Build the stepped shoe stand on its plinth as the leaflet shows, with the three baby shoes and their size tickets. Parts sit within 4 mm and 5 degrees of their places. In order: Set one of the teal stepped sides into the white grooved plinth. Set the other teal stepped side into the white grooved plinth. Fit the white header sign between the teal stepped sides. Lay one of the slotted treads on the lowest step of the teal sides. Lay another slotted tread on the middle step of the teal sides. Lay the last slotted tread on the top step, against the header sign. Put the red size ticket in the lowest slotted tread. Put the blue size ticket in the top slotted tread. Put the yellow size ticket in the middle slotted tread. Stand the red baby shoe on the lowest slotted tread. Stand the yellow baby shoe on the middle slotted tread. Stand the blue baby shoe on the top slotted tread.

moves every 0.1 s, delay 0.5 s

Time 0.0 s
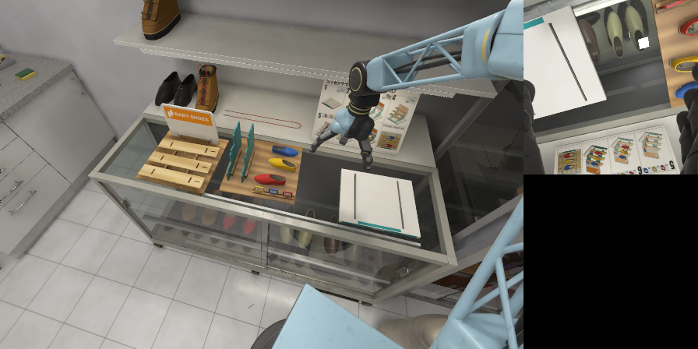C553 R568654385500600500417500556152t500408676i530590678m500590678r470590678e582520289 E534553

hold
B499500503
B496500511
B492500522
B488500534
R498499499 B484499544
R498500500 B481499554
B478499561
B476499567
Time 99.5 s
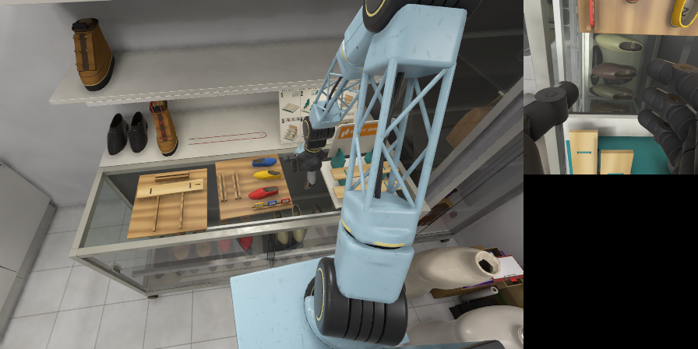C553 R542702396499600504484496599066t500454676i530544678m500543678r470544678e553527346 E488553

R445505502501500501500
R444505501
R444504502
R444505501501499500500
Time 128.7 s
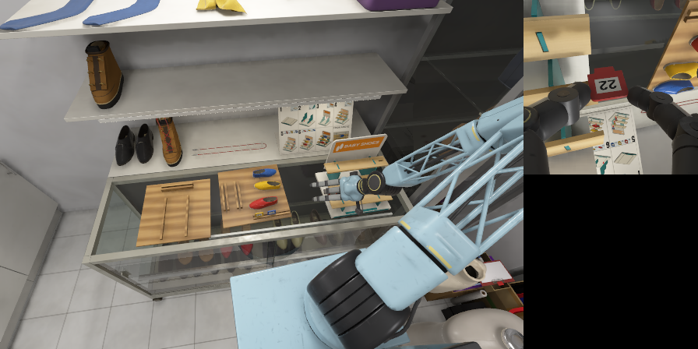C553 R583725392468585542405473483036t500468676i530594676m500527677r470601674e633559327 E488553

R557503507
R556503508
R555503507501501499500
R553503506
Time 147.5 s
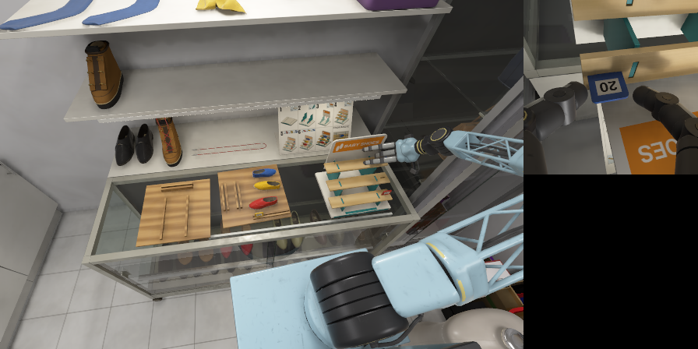C553 R644715434468583546405474481047t500463676i530613666m500534678r470611667e659593306 E488553

R491474486
R479471483i500501499
R465479481i500504496
R454490480500499501500
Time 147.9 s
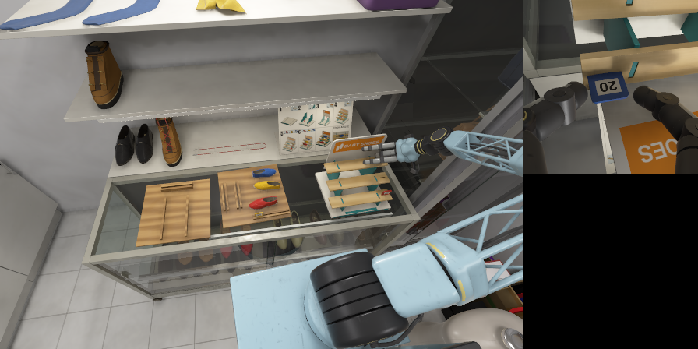C553 R644715434468583546405474481047t500464676i530623658m500534678r470623658e659592306 E488553

R450500480
R450505480
R449508480
R449510480
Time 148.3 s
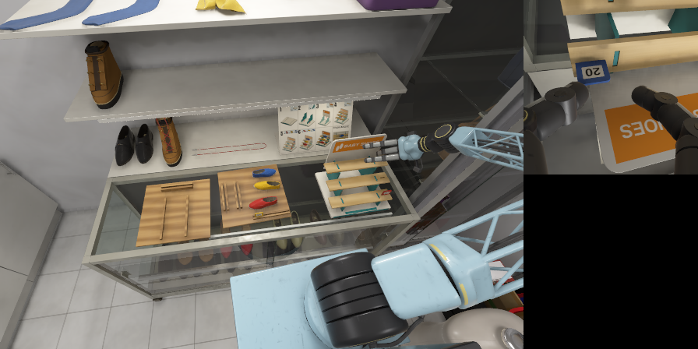C553 R641705429468583546405474481045t500465676i530621660m500533678r470624657e657583301 E488553

R450512480499500500500
R451514481
R451515481499499501500
R451515481499499501500
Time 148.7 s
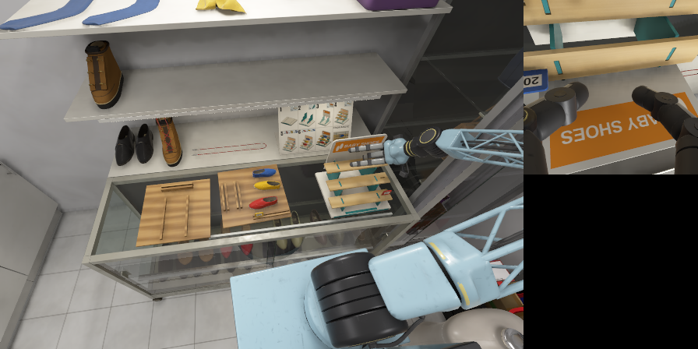C553 R621704421468583546405474480045t500465676i530622659m500533678r470624657e652572300 E488553

R452515481
R451516481499500500500
R450517481
R452517481e471497541
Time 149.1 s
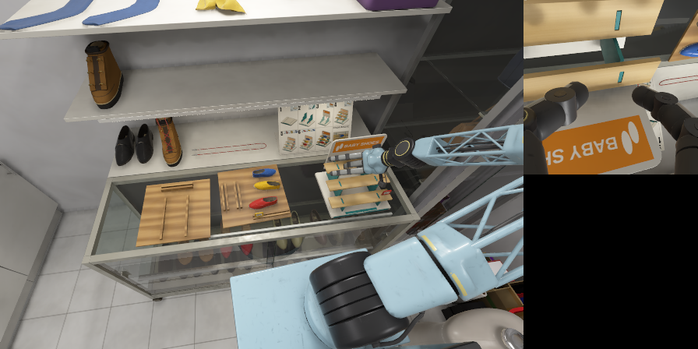C553 R599709413468583546405474481045t500465676i530622659m500533678r470624657e645563308 E488553

R452517481499499500500
R452517481
R451517481499500500500
R451517481
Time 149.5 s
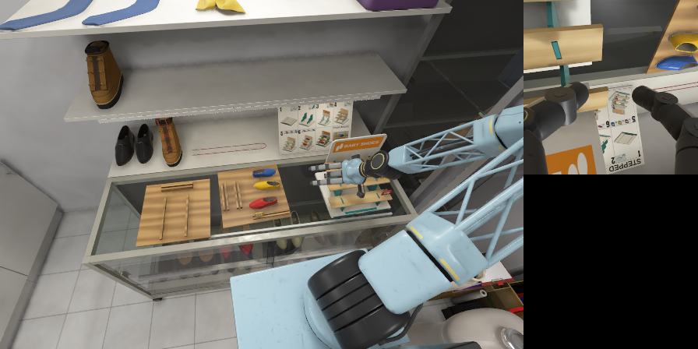C553 R579715405467583545406473481045t500465676i530622659m500533678r470624657e635559322 E488553

R452517481499500500500e469517541
R452518481e470522540
R452517480
R451517480
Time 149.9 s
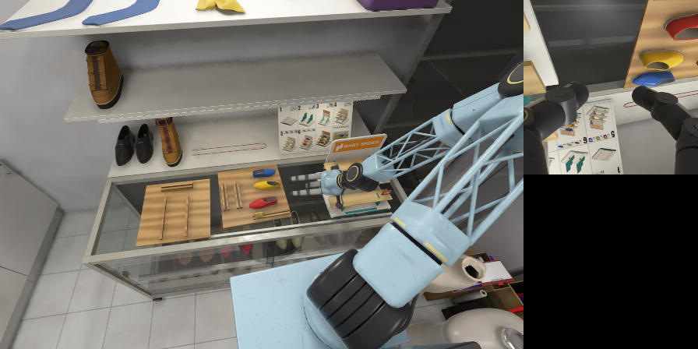C553 R558723397466583544406473480045t500465676i530622659m500533678r470624657e623559340 E488553

R451516481499500501500
R451516481e463530534
R455514482e463529530
R459512484e464526526
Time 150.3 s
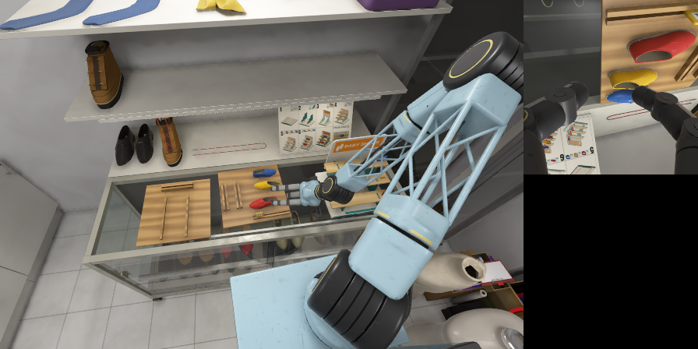C553 R538730389467584543406472481045t500465676i530622659m500533678r470624657e610566358 E488553

R469508488e471519518
R479505491e480513512
R490502495e491508505
hold
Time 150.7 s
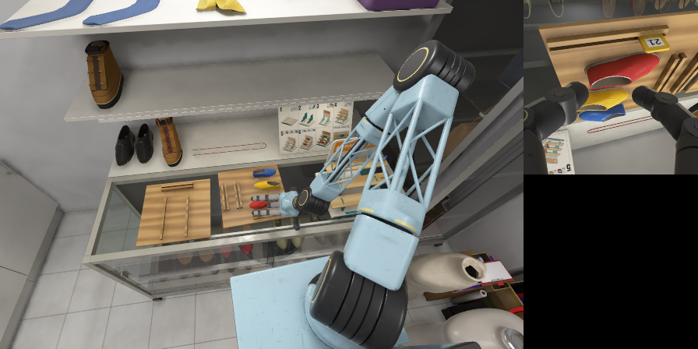C553 R518737381466584543406471481045t500465676i530622659m500533678r470624657e594578374 E488553

hold
hold
R499502500503500499500
R498504499506501498500
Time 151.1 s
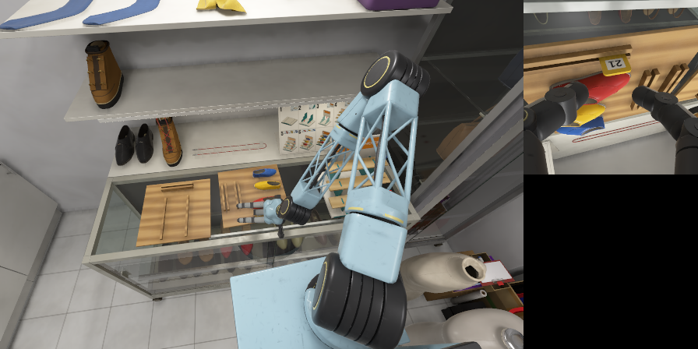C553 R504741375466584543406471481045t500465676i530622659m500533678r470624657e581586383 E488553

R496507497509502498500
R495508496511502497500
R495511499510502497500
R494514504508502498500e487534511
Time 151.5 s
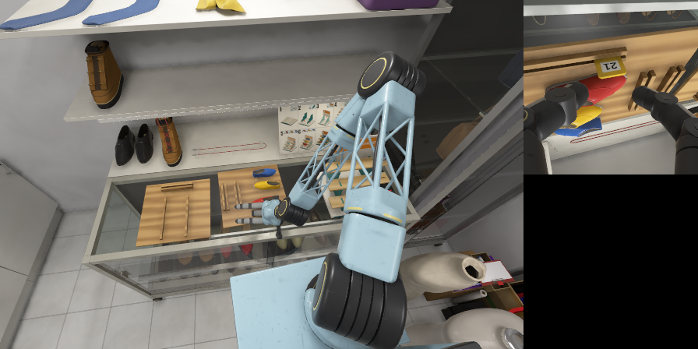C553 R503741375466584543406471481045t500465676i530622659m500533678r470624657e581587383 E488553

R494515508e494524507
R496513509502500500500e496516503
R496510508e497508502
R496508507e498507501
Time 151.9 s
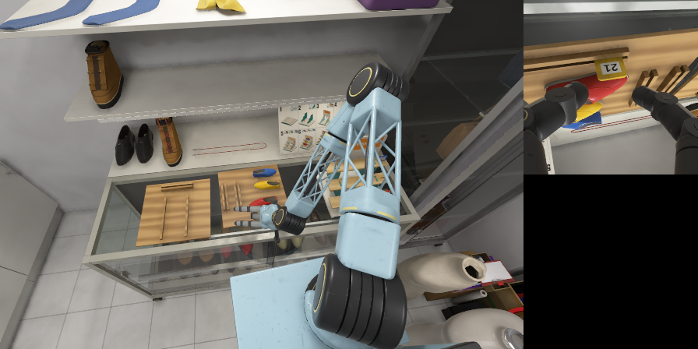C553 R502743374469579552405476480045t500465676i530622659m500533678r470624657e575597388 E488553

R497507506
R498507505
R498504503
hold
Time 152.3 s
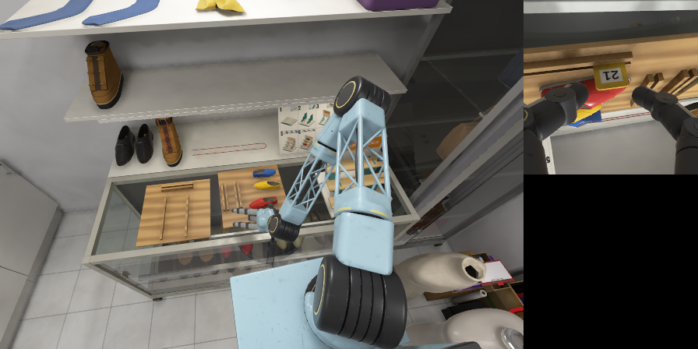C553 R500749377472576558404480480045t500465676i530622659m500533678r470624657e571607391 E488553

hold
hold
hold
hold
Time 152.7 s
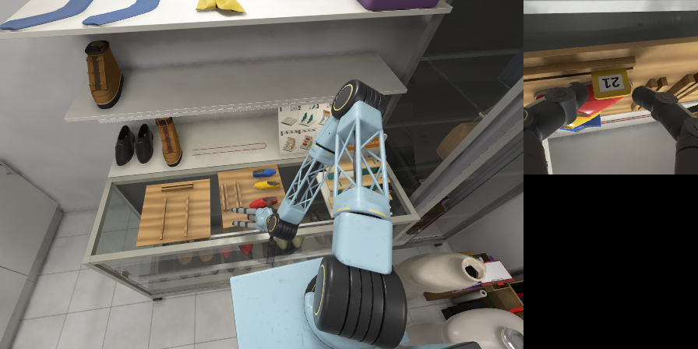C553 R499753380472576559404480480045t500465676i530622659m500533678r470624657e570610391 E488553

Rt500503500i500503497m500497500
Rt500504500m500495500
Rt500504500
Rt500504500i500503497m500495500
